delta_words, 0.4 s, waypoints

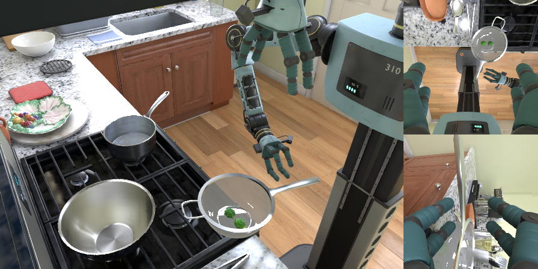R 258 732 771, 27 17 -95, -1 -98 -18, 42, tips 19 -29 131, 19 30 131, -19 30 131, -19 -30 131. L 129 272 549, 0 100 0, -56 0 83, 112, tips 19 66 131, 19 -66 131, -19 -66 131, -19 66 131. Camera 874, 0 61 80, 100 0 0

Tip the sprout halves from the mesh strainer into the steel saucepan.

R right 10 down 22 near 40 tipnear 9 cw 1 tipright 2 close 16t500508500i500491500m500491500r500509500 L right 0 tipaway 0
